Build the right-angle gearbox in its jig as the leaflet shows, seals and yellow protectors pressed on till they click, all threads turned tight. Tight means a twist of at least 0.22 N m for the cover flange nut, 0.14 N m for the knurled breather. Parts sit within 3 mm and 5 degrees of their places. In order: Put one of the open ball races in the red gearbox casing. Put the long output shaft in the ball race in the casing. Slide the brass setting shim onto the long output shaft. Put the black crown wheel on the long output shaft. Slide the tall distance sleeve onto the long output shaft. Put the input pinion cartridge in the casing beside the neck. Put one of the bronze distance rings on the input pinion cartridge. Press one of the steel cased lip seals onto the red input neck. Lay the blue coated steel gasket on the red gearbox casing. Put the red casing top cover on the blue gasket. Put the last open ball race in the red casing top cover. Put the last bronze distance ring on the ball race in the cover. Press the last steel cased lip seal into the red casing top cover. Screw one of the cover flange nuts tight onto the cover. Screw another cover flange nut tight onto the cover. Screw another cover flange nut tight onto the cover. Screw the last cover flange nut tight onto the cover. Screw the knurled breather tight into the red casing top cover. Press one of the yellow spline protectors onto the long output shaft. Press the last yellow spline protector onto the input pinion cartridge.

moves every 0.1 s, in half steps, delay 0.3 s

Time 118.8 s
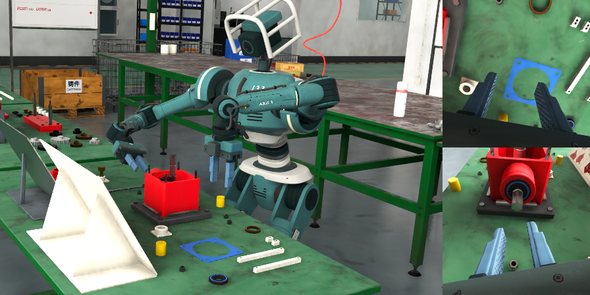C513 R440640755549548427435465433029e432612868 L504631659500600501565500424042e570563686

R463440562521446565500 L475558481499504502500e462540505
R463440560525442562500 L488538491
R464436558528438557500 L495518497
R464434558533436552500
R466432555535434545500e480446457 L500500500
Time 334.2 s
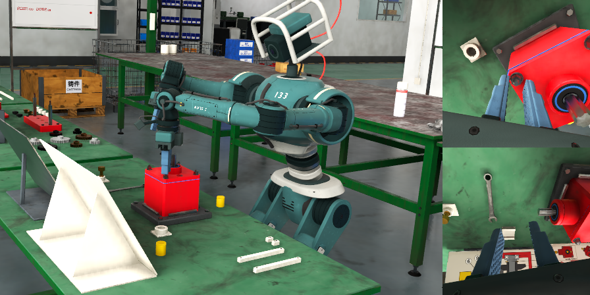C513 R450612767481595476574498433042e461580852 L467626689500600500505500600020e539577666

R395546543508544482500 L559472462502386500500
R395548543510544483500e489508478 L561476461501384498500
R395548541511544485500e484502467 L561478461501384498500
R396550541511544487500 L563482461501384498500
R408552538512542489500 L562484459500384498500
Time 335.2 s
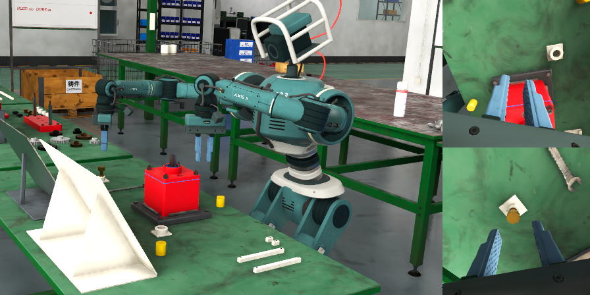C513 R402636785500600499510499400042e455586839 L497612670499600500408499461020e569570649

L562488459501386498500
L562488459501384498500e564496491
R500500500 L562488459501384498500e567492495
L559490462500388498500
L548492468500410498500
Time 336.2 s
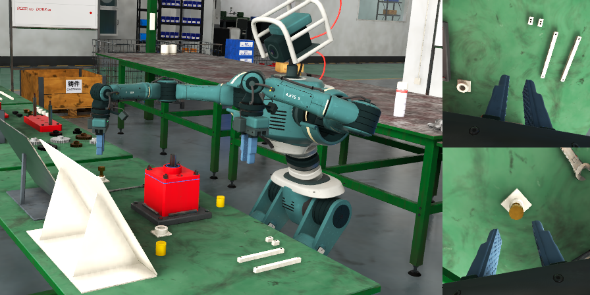C513 R401638786500600500506500400042e455586838 L525606652499600500555500417020e598570645

R502514500
R504530499
R506552501
R508564498
R506560499
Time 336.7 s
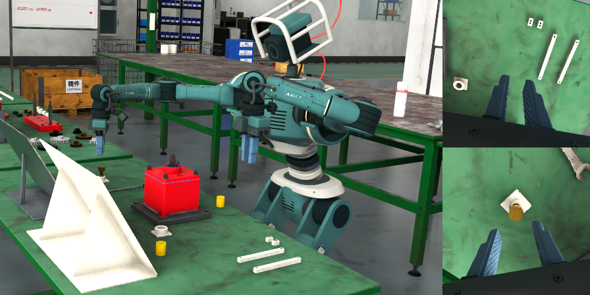C513 R401640786500600500506500400042e455586838 L525606652500600500555500417020e598570645

R502542500
R500520500
hold
R500500500
hold
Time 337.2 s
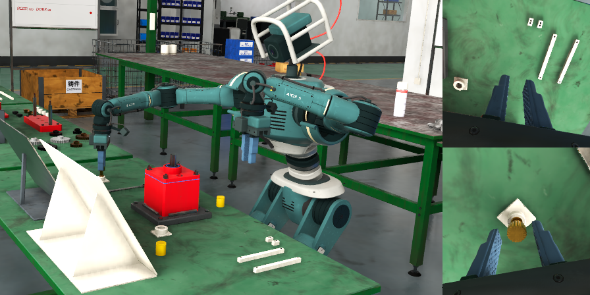C513 R402653785500600500506500400042e455592838 L525606652500600500555500417020e598570645

R500500502500500500493
hold
R500500500500500500493
hold
R500500500502500500493
R500500500
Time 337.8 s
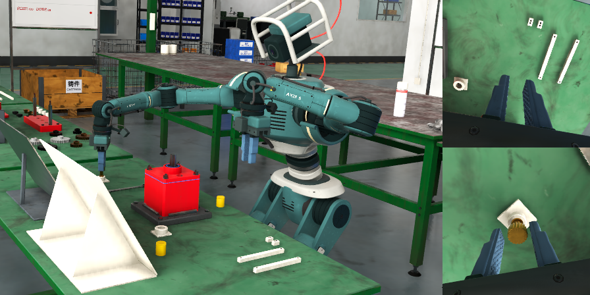C513 R402653786500600500506500400030e455592839 L525606652500600500555500417020e598570645

R500500500500500500493
hold
R500498500
R500486500
R501472498
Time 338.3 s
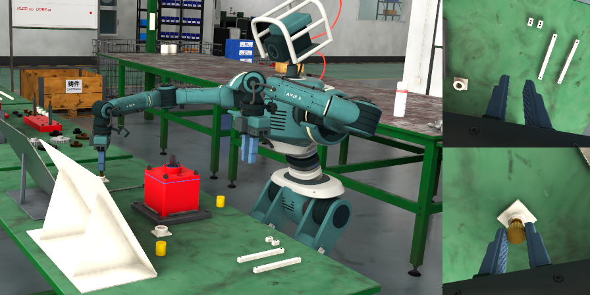C513 R402653785500600500506500400024e455592838 L525606652500600500555500417020e598570645

R506458492500494500500
R516448482500488500500
R532436460500482500500
R550430439500476498500
R563428426500470498500
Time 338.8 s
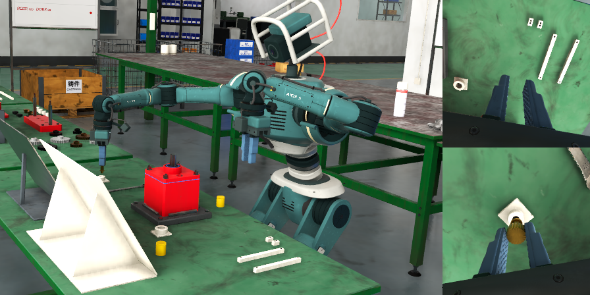C513 R403647784500600500509500400024e455590839 L525606652500600500555500417020e598570645

R570432422500468500500
R576436419500468500500e491470461
R577438416500468498500
R579440416500468498500
R579446418500470498500
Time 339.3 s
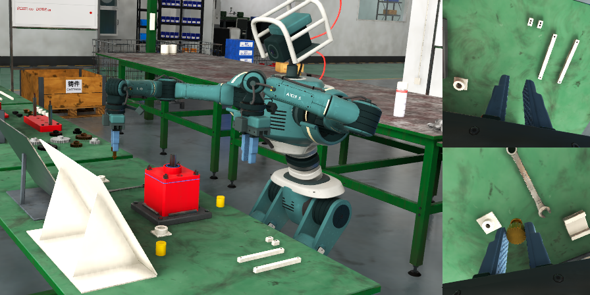C513 R420627766499600500536500407024e453583832 L525606652500600500555500417020e598570645

R581448417500470500500
R586452418500468500500
R586454418500468500500e505460431
R586458418500468500500e511448424
R587460414500468500500 L500500500
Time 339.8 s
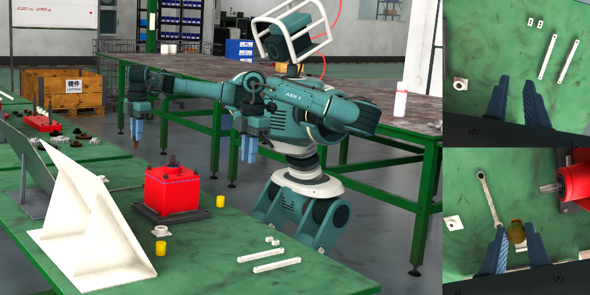C513 R442612744499600500561500421024e452576816 L525606652500600500555500417020e598570645

R587466414500468498500
R586472410500468498500e529460413
R581480405498468500500e538460407
R566496403498470500500e542480406
R550518404500472500500
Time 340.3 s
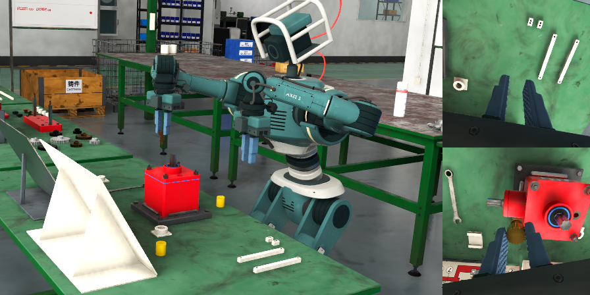C513 R465603722500600501582500442024e457565794 L525606652500600500555500417020e598570645

R525542422500474500500
R508560445498478500500
R499556471498484500500
R497540488498490500500
R498520499
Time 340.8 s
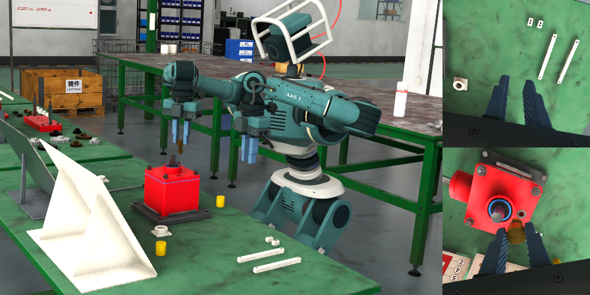C513 R477609700500600501593500464024e467566774 L525606652500600500555500417020e598570645

R498506500500498500500
hold
R500500500500500500500
R500502500
R500510502
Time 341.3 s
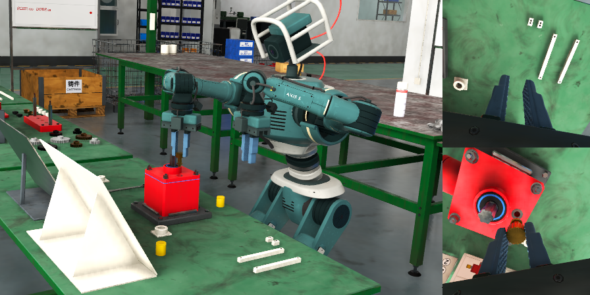C513 R476615699500600500595500469024e467569773 L525606652500600500555500417020e598570645

R502520501499500502500
R502530501
R500534502
R500528500
R500520500500508500500
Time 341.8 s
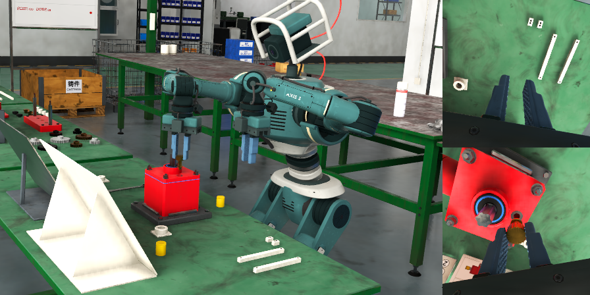C513 R477619699499600499595501469024e466571773 L525606652500600500555500417020e598570645

R500510500500548500500
R500504500500590498500
R500502502500612498500
R500502502500616498500
R499502502500618498500 L500500500
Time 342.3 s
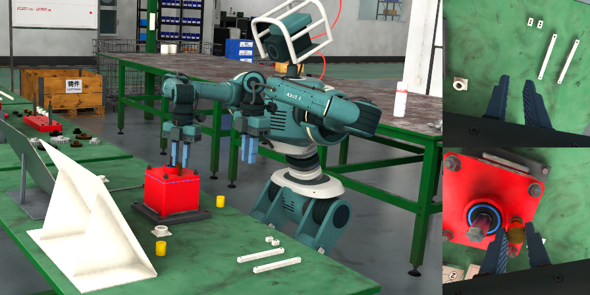C513 R477623699499600499580501440024e466573773 L525606652500600500555500417020e598570645

R499502502498618499500
R499502502498618499500
R499502502498618499500
R499502502498618499500e500486502
R499502502498620499500
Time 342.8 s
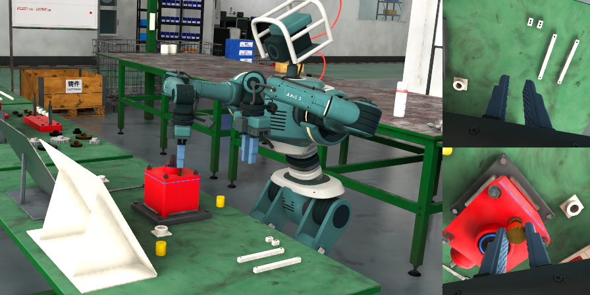C513 R477623699499600500487500401024e466571773 L525606652500600500555500417020e598570645

R499502504498618499500
R499502504500618498500
R499502504500618498500
R499500504500618500500
R499500504500618498500
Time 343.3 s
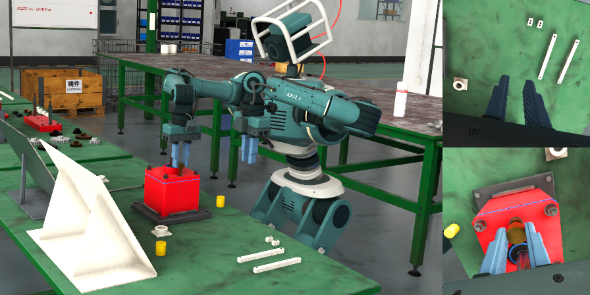C513 R477623699499600499407499463024e466569774 L525606652500600500555500417020e598570645

R501500504500618498500
R501500504500618498500
R501500504500618498500
R501500504500618498500
R501500504500618498500
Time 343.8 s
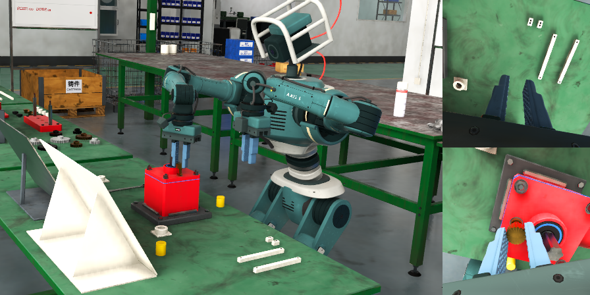C513 R477623699499600499423500563024e467566774 L525606652500600500555500417020e598570645

R500500502498618499500e504482501
R500500502497618497500
R500500502497618497500
R500500502498618499500
R499500502498618499500
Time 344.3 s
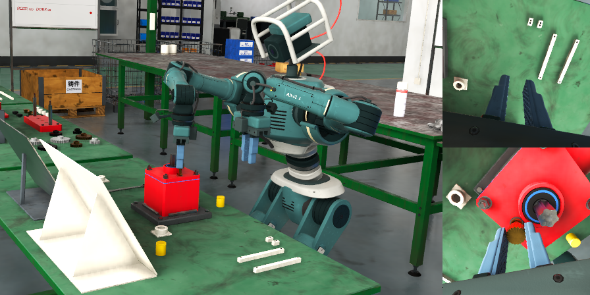C513 R477623699499600500518500598024e468562773 L525606652500600500555500417020e598570645

R499500502498610499500
R499500502498570500500
R499500502500528500500
hold
hold
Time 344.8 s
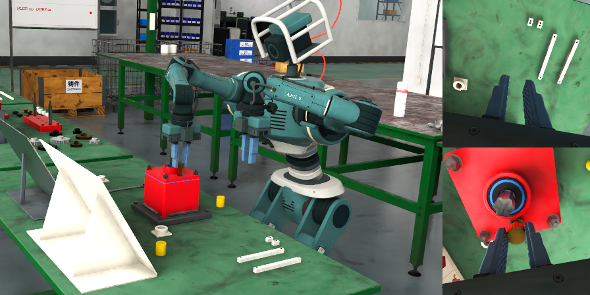C513 R477623699499600499590501544024e470559774 L525606652500600500555500417020e598570645

R499500502500500500510
R499500502500500500507
hold
hold
R502498500500472502500
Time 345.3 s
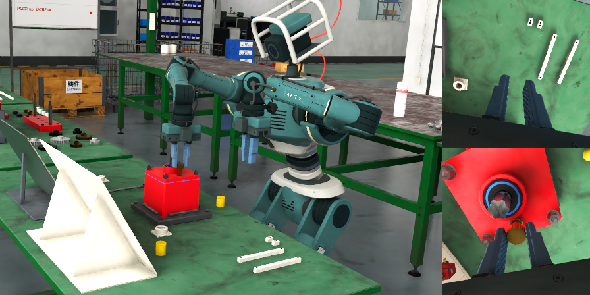C513 R477623699499600499591501542031e469559774 L525606652500600500555500417020e598570645

R502500500500426502500
R500502500502392501500
R500502500502380500500
R500500498500376500500
R500500500500378502500
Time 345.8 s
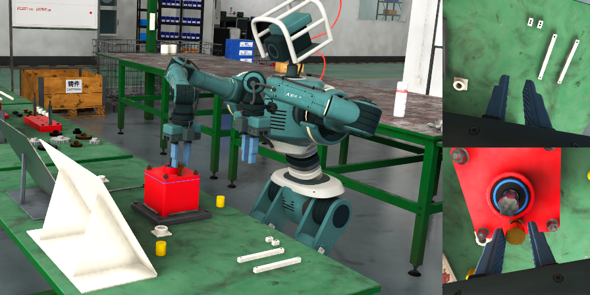C513 R477623699499600500563501577031e469561774 L525606652500600500555500417020e598570645

R500500500500378502500
R500500500502378501500
R500500500502376501500
R502500500500378502500
R500500500500378500500
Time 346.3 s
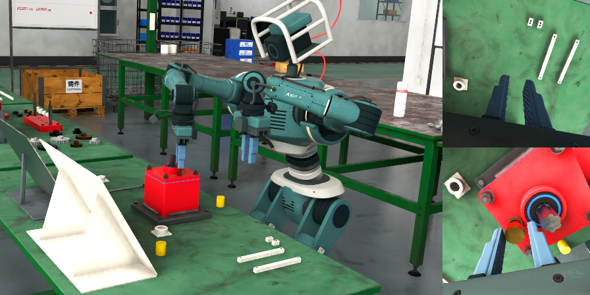C513 R477623699499600500458500591031e467565774 L525606652500600500555500417020e598570645

R500500500502378500500
R500500500502376501500e500504500
R502500500500376502500
R500500500500378502500
R498500500500378500500
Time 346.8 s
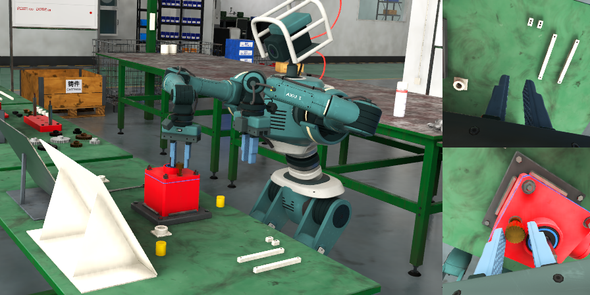C513 R477623699500600500401500514031e466568774 L525606652500600500555500417020e598570645

R500500500502378500500
R500502500502378501500
R500500500500378502500
R500500500500378500500
R500500500502378501500
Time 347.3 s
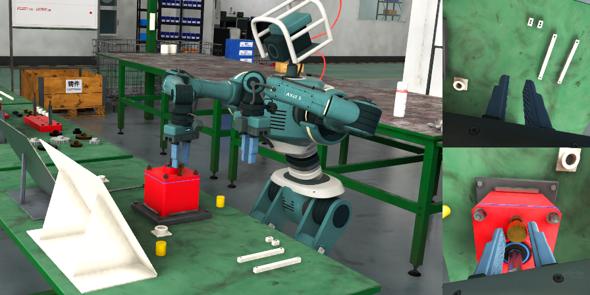C513 R477623699499600500453500412031e466571773 L525606652500600500555500417020e598570645

R500502500502378501500
R502500500500378502500
R500500500500378500500
R500500500502404500500
R500500500502450501500
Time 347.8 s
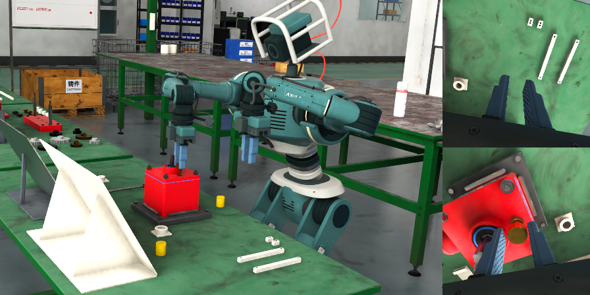C513 R477623699499600499558500419031e466573774 L525606652500600500555500417020e598570645

hold
hold
hold
R500500500500500500493
hold
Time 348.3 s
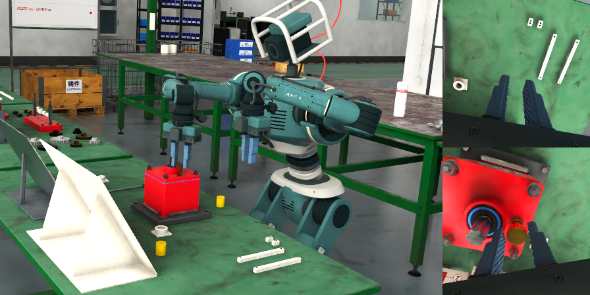C513 R477623699499600500588501452031e466574773 L525606652500600500555500417020e598570645

hold
R498500500500500500493
hold
R498500500500502500493
R498500500500528500504
R498500500498572499500
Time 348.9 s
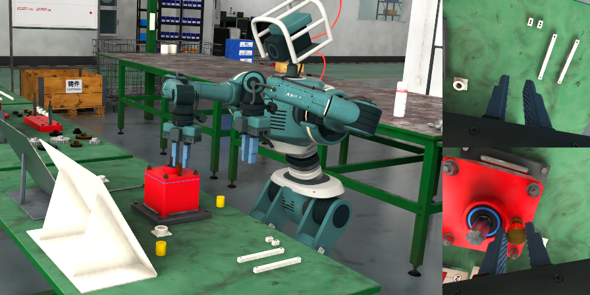C513 R477623699499600500588501452024e466574773 L525606652500600500555500417020e598570645

R498500500498606499500
R498500500498620499500e500490502
R498500500498622499500
R498500500498622499500
R497500503498622499500
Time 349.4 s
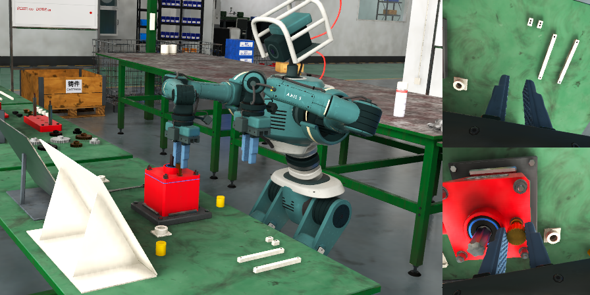C513 R477623699499600500550500413024e466573773 L525606652500600500555500417020e598570645

R497500503498622499500
R497500503498622499500
R497500505500622500500
R497500505500622500500e501484506
R497500505500624500500
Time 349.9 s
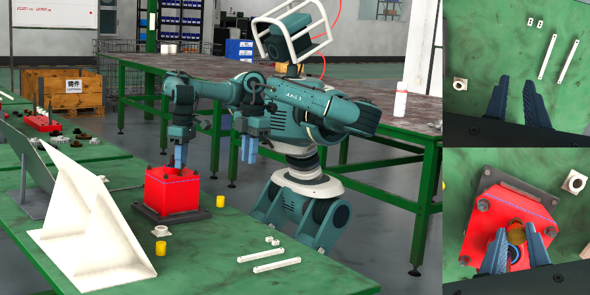C513 R477623699499600500446499416024e466571773 L525606652500600500555500417020e598570645

R499500506500622500500
R499500506500622500500
R499500506500622498500
R501500506500622498500
R501500506500622498500
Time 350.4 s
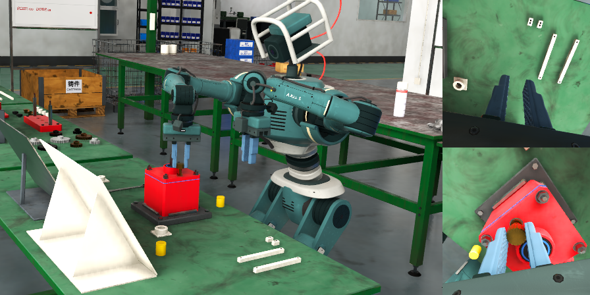C513 R477623698499600499400499509024e467568774 L525606652500600500555500417020e598570645

R501500506501622498500
R501500506501622498500
R503500503500622498500
R503500503500622498500
R503500503497620497500e506476501
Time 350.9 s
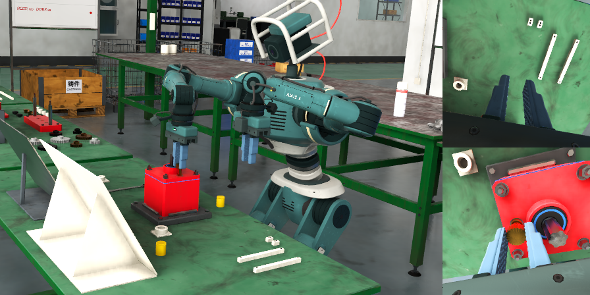C513 R477624699499600499462500593024e467565774 L525606652500600500555500417020e598570645

R502500501497620497500
R502500501498622499500
R500500502498596499500
R500500502498548500500
R500498500500514500500
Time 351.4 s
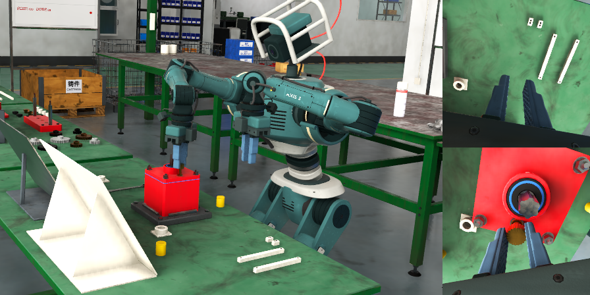C513 R477624699499600500565501576024e469560773 L525606652500600500555500417020e598570645

hold
hold
hold
hold
hold
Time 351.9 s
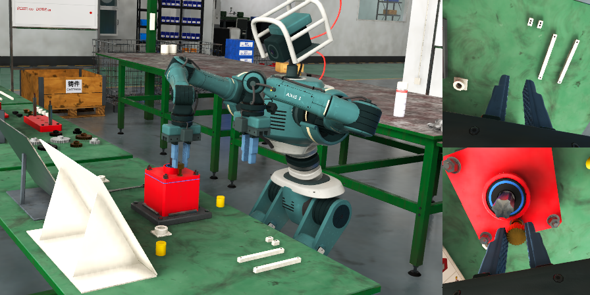C513 R477624699499600500586501551024e470559773 L525606652500600500555500417020e598570645

hold
R500496500
hold
hold
R500496500500500500510
R500496500500500500506
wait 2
R500502500500472500500
R502502500500426500500
R502502501500390502500
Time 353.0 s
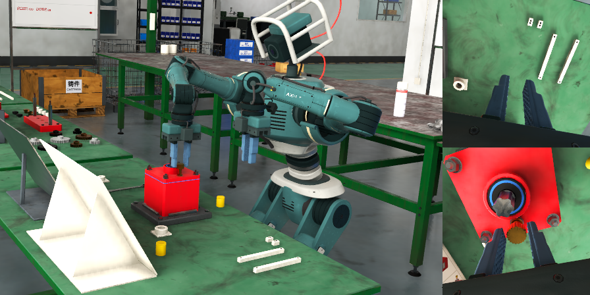C513 R477623699499600500586501551030e470559773 L525606652500600500555500417020e598570645

R500500500500378502500
R500500500502378501500
R498500500502378501500
R500502500500378502500
R500500500500378500500
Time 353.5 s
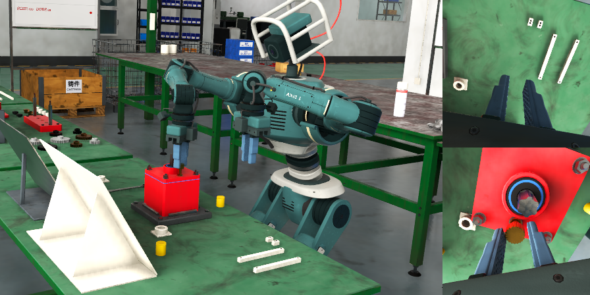C513 R477623699499600499524501597030e468563774 L525606652500600500555500417020e598570645

R500500500500378502500
R500500500502378501500
R500500500502376501500
R502500500500376500500
R500502500500378500500
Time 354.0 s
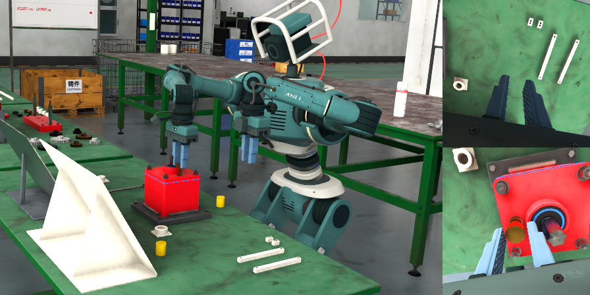C513 R477623699499600499431500573030e467566774 L525606652500600500555500417020e598570645

R500500500500378502500
R500500500500378502500
R500500500502378501500
R500500500502378501500
R502500500500378502500
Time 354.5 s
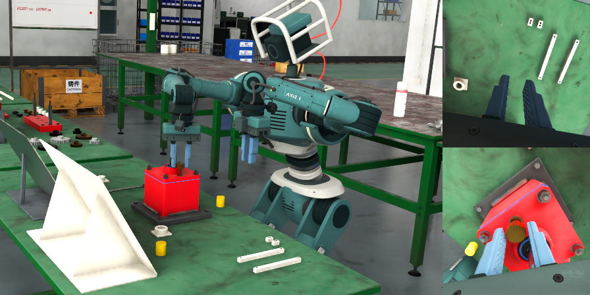C513 R477623699499600499408499460030e466570774 L525606652500600500555500417020e598570645

R502500500500378500500
R500500500502376501500
R498500500502376501500
R500500500502378501500
R500500500502378500500
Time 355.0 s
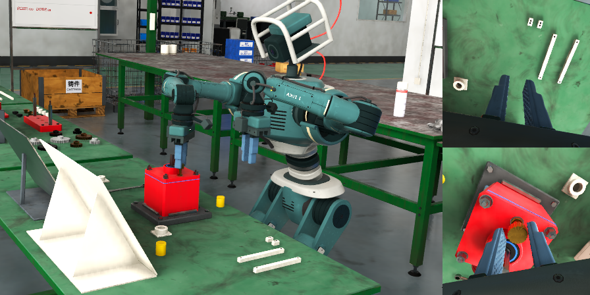C513 R477623699499600499495499400030e466572773 L525606652500600500555500417020e598570645

R500500500500378500500
R500500500500404502500
R500500500500452502500
R502500500500486500500
hold
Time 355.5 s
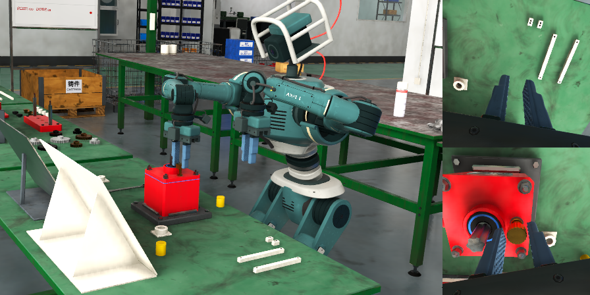C513 R477623699499600500582500442030e466574773 L525606652500600500555500417020e598570645

hold
R500500500500502500493
hold
hold
R500500500500500500493
